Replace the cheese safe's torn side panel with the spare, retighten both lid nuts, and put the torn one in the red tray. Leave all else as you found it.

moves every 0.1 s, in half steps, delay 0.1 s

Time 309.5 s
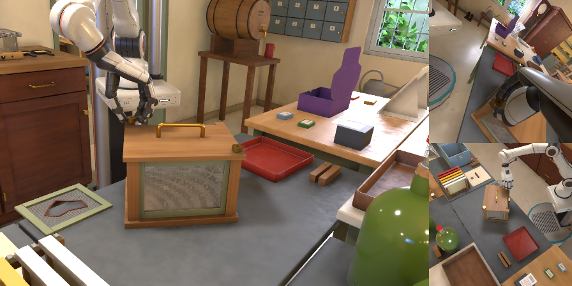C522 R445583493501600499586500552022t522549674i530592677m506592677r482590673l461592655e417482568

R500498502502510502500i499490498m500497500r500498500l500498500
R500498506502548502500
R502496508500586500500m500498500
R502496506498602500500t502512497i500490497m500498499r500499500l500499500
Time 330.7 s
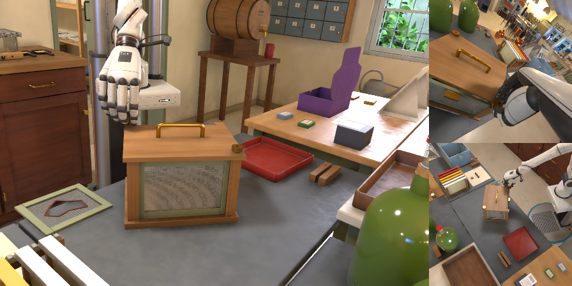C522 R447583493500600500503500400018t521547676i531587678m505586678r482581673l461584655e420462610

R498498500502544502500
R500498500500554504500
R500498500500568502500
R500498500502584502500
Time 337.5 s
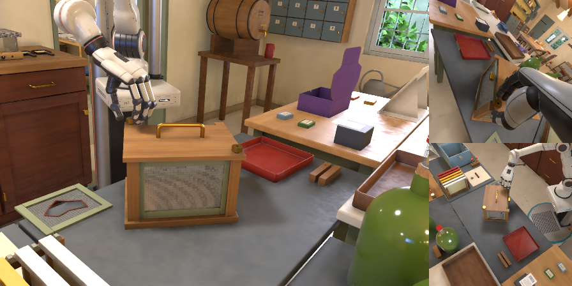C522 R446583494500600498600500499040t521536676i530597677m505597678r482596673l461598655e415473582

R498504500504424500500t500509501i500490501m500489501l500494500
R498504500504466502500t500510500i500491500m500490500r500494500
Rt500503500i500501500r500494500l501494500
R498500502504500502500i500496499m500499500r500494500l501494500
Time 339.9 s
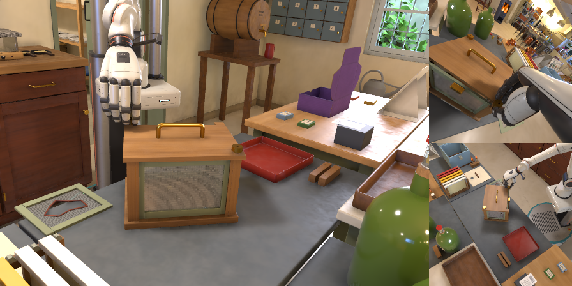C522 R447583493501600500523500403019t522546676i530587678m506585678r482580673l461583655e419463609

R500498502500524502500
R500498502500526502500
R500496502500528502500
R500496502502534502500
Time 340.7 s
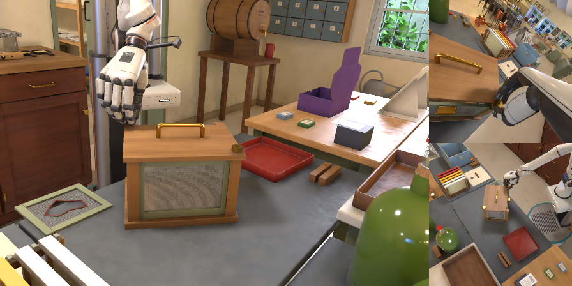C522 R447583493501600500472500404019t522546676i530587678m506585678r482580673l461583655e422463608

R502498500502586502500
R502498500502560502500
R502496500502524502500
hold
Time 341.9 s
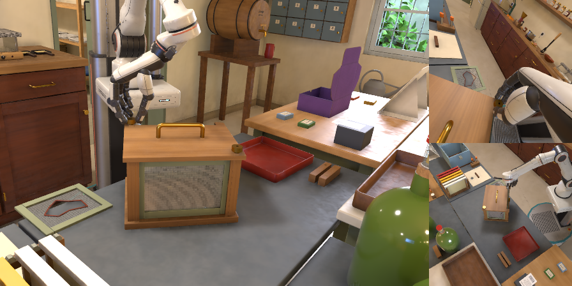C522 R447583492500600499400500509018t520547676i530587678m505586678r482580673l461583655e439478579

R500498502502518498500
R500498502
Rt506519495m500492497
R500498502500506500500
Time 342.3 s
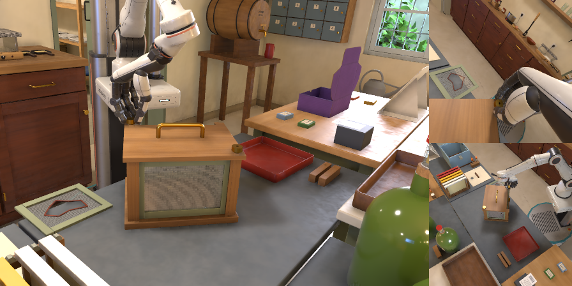C522 R447583491500600500405500532018t519547676i531587678m505587678r482580673l461583655e440482573

R500498502500534500500
R498498502502564498500
R498500500502578498500
R498498502500574500500
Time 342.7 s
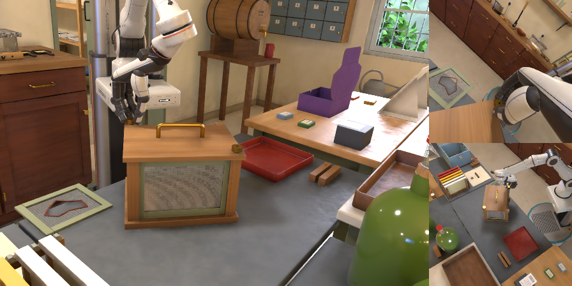C522 R446583491500600500416500554018t520548676i531587679m505586678r482580673l461583655e440486568

R500498502500546498500
R502498502502516498500
R502498504t507517494i498486495m501491496
hold
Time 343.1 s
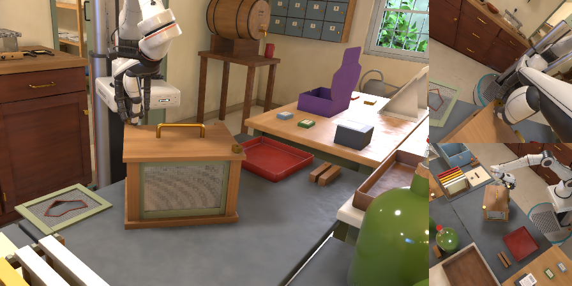C522 R446583491499600500440500580017t519548676i531587678m505587679r482580673l461583655e438492561

R502498504498504498500
R502498502498524498500
R502498502500546500500
R500498502502556500500
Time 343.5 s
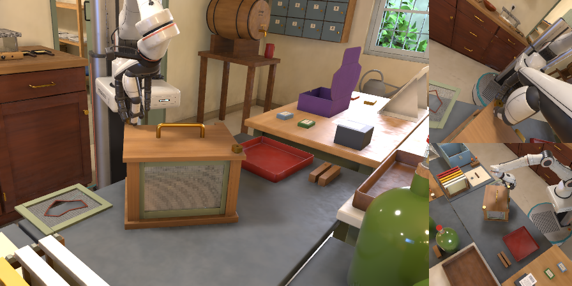C522 R446583492500600500446500584017t520548676i530586678m505587678r482580673l461583655e437493561

R500498502500554498500
R502496502500534498500
R502496502500512498500t509518495i499488496m501489496
hold
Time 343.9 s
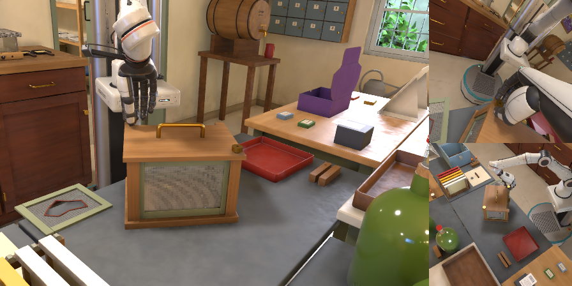C522 R445583492499600500479500598018t519548676i530586678m505589678r482580673l461583655e433496557

hold
hold
Rt501515495
R502498502500516500500
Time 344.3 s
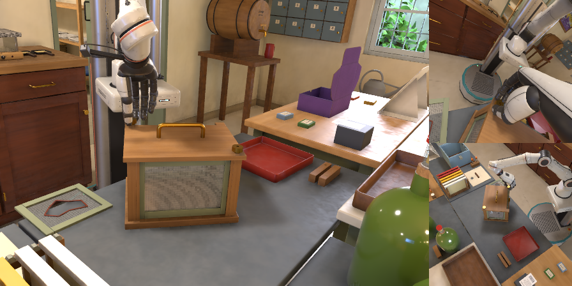C522 R445583492500600500480500598016t525550676i531585678m505589679r482580673l461583655e433496557

R502498504500546500500
R502496504500566498500
R500496502500568498500
R502496502498552498500i499492497m501486495
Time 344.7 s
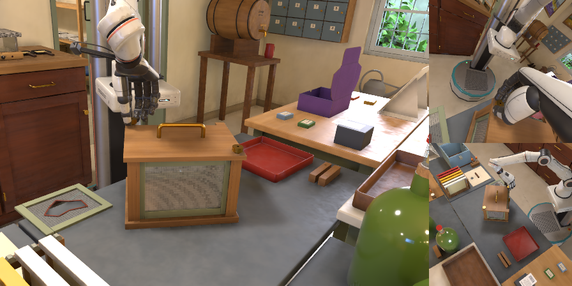C522 R445583492499600501508499600016t521549676i531583677m505590679r482580673l461583655e429495556

R502496502498526498500
Rt501515495m501484494r500499500l500499500
R504496500
hold
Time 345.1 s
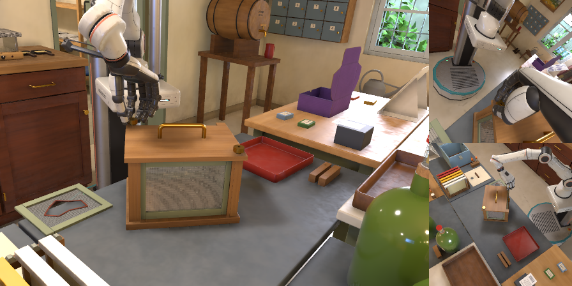C522 R445583493499600501532499595013t524551675i530580676m506590679r482580673l461583655e425494557

Rt501508498i499498500m500492498
Rt499500500i499500500m500500501r500501500l500501500
Rt500499500i500501500m500501500r500502500l500502500
Rt500498500i500501499m500501499r500503500l500503500
Rt500498500i500502500m500501499r500503500l500503500
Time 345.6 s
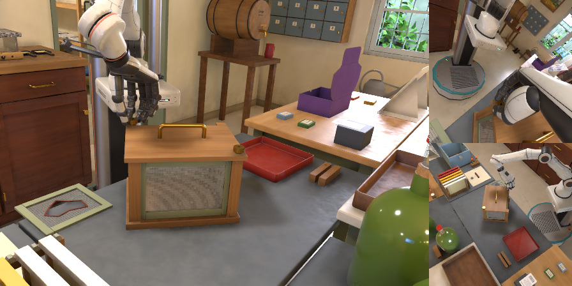C522 R445583492500600501532499595016t523549676i531582677m506592680r482581673l461584655e425494557

Rt500497500i500502500m500502500r500503500l500503500
Ri500503500m500502500
Rr500502500
Rm500500499r500501500l500501500
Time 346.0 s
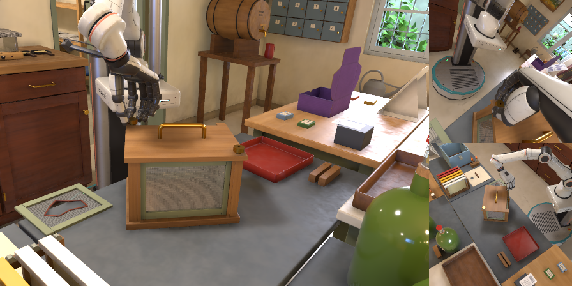C522 R445583492500600500532500595022t523546676i531586677m505594679r482584673l461587655e425493557

hold
R498494502t499494500i499507500m500503499r500508500l500509500
R498486502t499491501i499512501m500504500r500512500l501512500
R496472502498502498500t499492501m500503500r500511500l500511500
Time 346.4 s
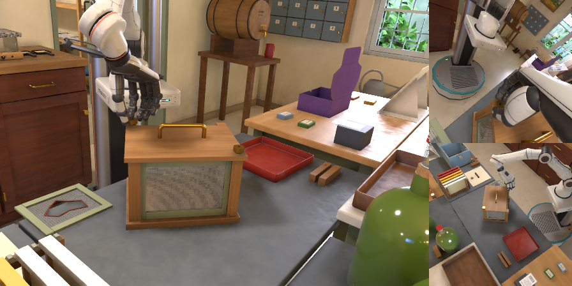C522 R445582492500600500532500595028t523543676i530590677m505595678r482589673l461593655e425493557

R492460500498506496500t499495501i500504501
R480454497499514490500
R466460494499524482500
R452478491497532476500
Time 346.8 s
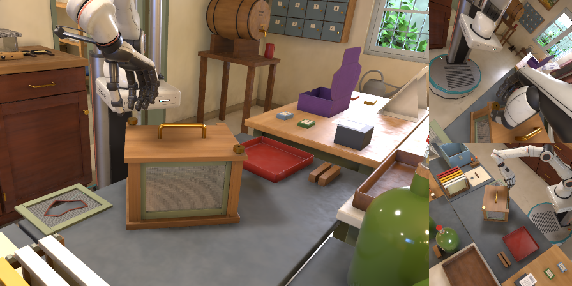C522 R443574492506600499539499592039t522536677i530597678m505597678r482598673l461601655e422490560

R441500488496540472500
R435518488496544468500
R433526488496544468500
R435532488496544468500
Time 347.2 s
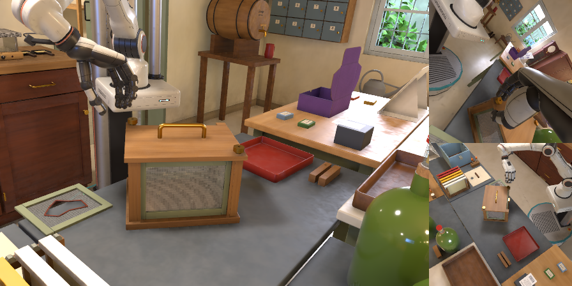C522 R431575488526596492563489577039t522536677i530597678m505597678r482598673l461601655e410488562

R436536490494544468500
R438536492494544470500
R440536492494544470500
R438540492494546468500
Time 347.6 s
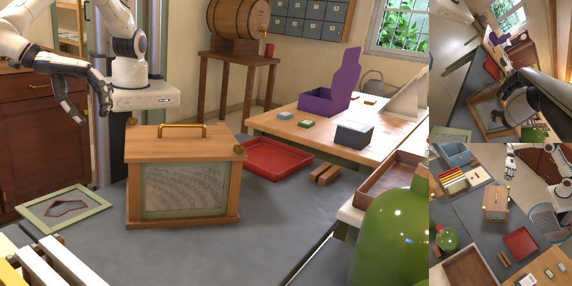C522 R419582485543587479581473553039t522536677i530597678m505597678r482598673l461601655e397488564

R440542494494544470500
R444542495494544470500
R446542495494546470500
R446544495494546470500
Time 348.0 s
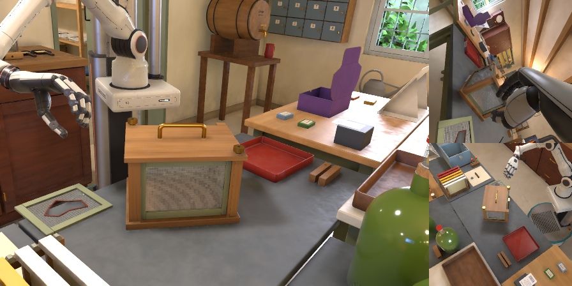C522 R407591482553574460585453526039t522536677i530597678m505597678r482598673l461601655e385492566

R448546495496544470500
R450548495496544470500
R452548495496544470500
R452550497496546470500
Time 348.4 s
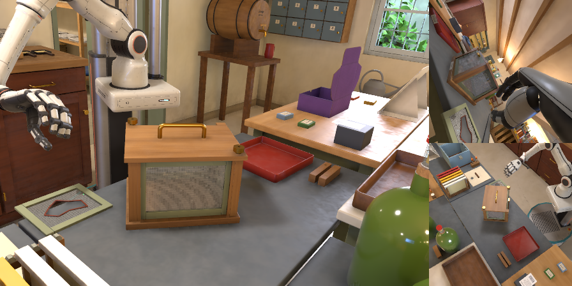C522 R396600479553560440575434500039t522536677i530597678m505597678r482598673l461601655e374500565

R456554495496546472500
R462552496496542474500
R470550498495534478500
R478542499497524486500
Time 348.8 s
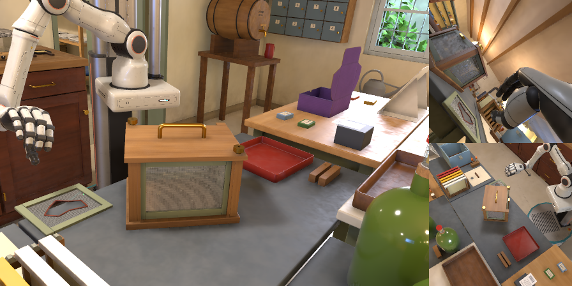C522 R386610476544547424556419482039t522536677i530597678m505597678r482598673l461601655e365511564

R488530499498516492500
R496516502
R500508502
hold
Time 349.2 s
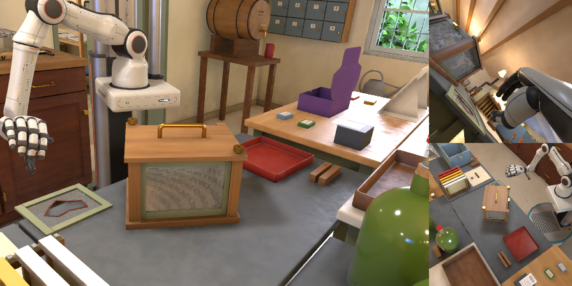C522 R384615475539544419549415478039t522536677i530597678m505597678r482598673l461601655e362519562

hold
R502498502
hold
hold
R502498500
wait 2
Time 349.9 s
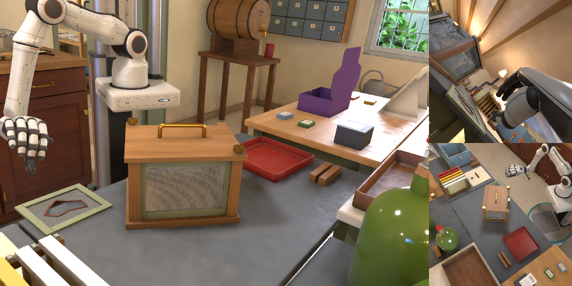C522 R384616475539544419549416477039t522536677i530597678m505597678r482598673l461601655e362519562

hold
R506510500
R512526501
R518546499
R522558497500498500500
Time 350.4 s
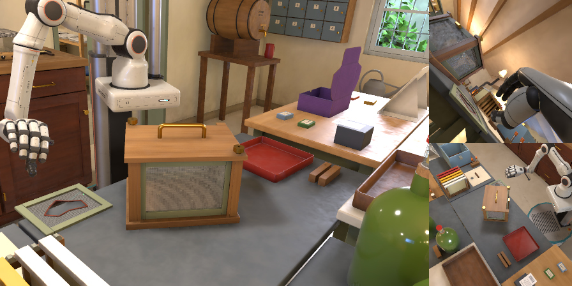C522 R385618475539544419549416478039t522536677i530597678m505597678r482598673l461601655e362521561

R526564496
R526560494
R529546488
R533534482
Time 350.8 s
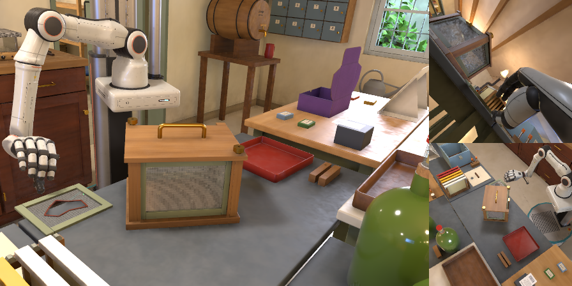C522 R390632474541544420549416478039t522536677i530597678m505597678r482598673l461601655e363533556

R535520478
R533510478
R531502478
R529496482500498500500i500499500m500499500r500499500l500499500
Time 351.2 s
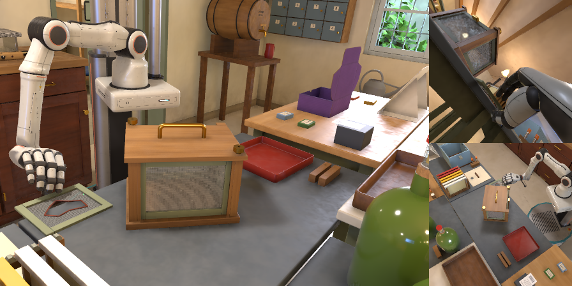C522 R397637469540544420549416478039t522536677i530597678m505597678r482598673l461601655e368538552

R521486485
R513478491t500504500i500498500m500496500r500497500l500497500
R504470498t500506500i500495500m500495500r500495500l500495500
R502464502t500502500i499500500m500499500r500494500l500494500
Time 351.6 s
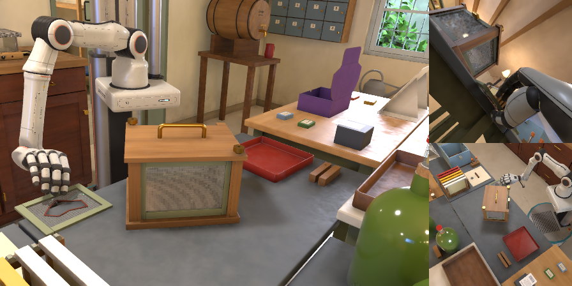C522 R402635465541544420549416478038t522537677i530596678m505596678r482596673l461600655e371537550

R500464502t500507498i500498499m500499499
R500464500500500500500t501516496i500492498m500495498r500495500l500495500
R500466500t502524493i500487497m500492498
R502466500t502521493i499488497m500493498
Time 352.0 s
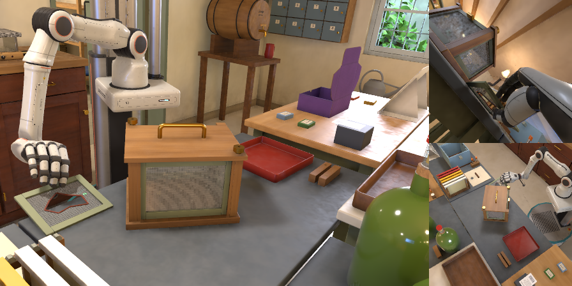C522 R402628465541545420549416478024t522546675i530591677m505592677r482590673l460593655e372530551

R502466498t501513495
R500466494t500509496i500494498m501498499
R500472496
R500478496t501510497i500490497m500496499r500497500l500497500
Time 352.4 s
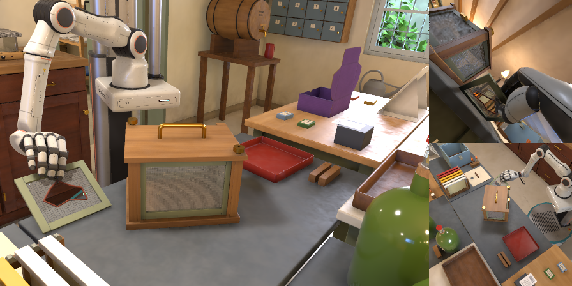C522 R402621464541545420549416478001t523562670i529583675m506585675r482587673l460591655e373524552

R502486500l500496500
R502494502i499489497m500496500r500497500
Rt501511496i499488497m500496500r500497500l501497500
Rt501512496
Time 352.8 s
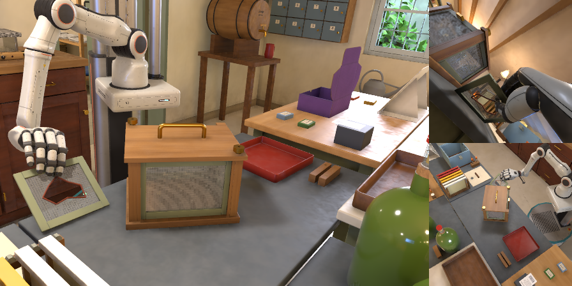C522 R402618464541545420549416478000t523563671i530582676m506582675r482584673l460587655e374521553

Rt501513495i500488496m500496499r500497500l500497500
R502496502t501514495i500487496m500496499
R502486500t501515494i499486495m500495498r500497500l500498500
R500474500r501495498l500498500
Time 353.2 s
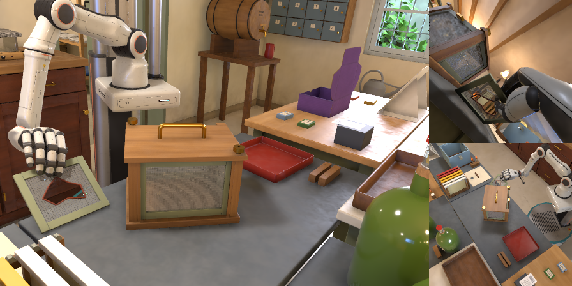C522 R402618464541544420549416478000t523563672i530582677m506581676r482582673l461584655e374521553

R500456502t502516494i499486495m501494498
R500446504
R500452502
R502466500t501517493i499484494r500499500l500499500
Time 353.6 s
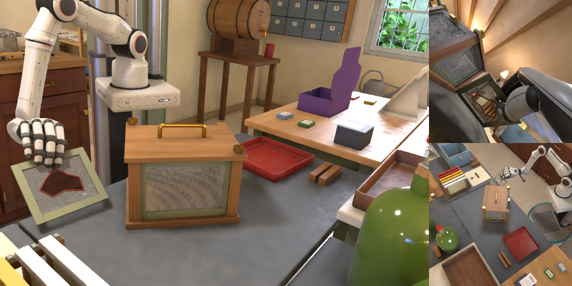C522 R402610464541545420549416478000t523563672i530582677m506580676r483579672l461582655e375514555

R502482500
hold
hold
R506488500496498506500
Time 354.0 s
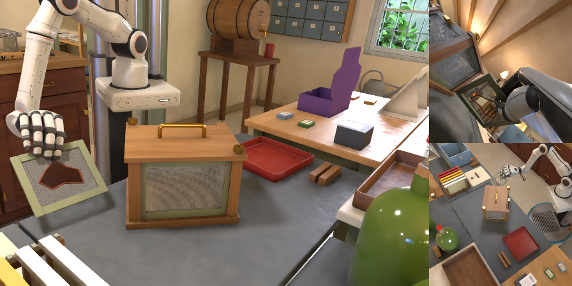C522 R402606463541545420549416478000t523563672i529582677m506580677r482580673l461581655e376511557

R512474497491496513500
R521456491486494525500i499483494m500494497r500498499l500499500
R529442490482492535500
R535432488477490545500
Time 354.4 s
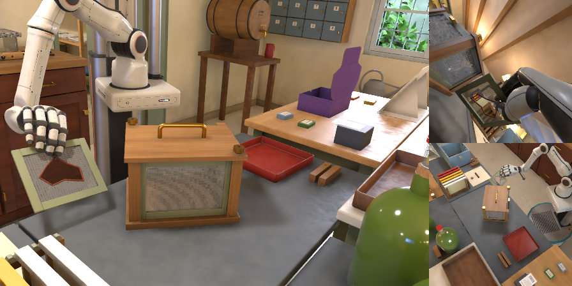C522 R404601462538544419559420485000t523563672i529581677m506580677r482580673l461581655e378506558

R539428486475490551500
R539426488473490552500
R537428492471488552500
R532430494471488550500
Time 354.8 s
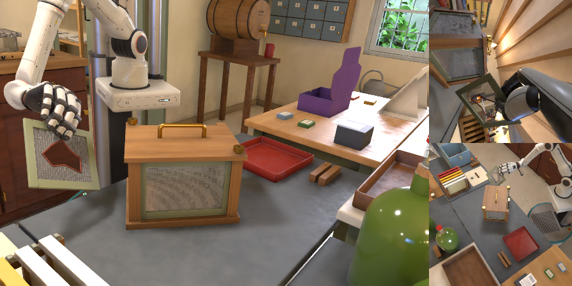C522 R411586459528540413584446503000t523562673i529581678m506579676r482579672l461580655e387491565

R532434496471488550500
R536434500469488550500t502518493i500483493m500493497r500499500
R540434506467486550500
R545440513469486550500
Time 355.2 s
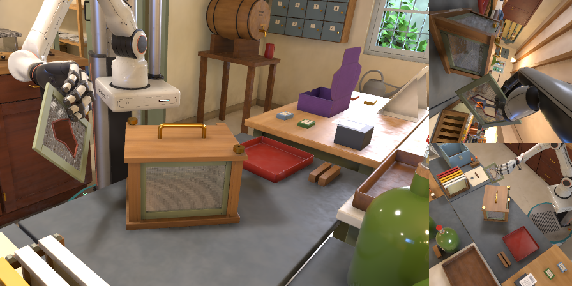C522 R418571457523528407597485519000t523562673i529581677m506579676r482579673l461580655e396479575

R553446517469484552500
R563456524469482552500
R568466530471480552500
R572478534471478550500
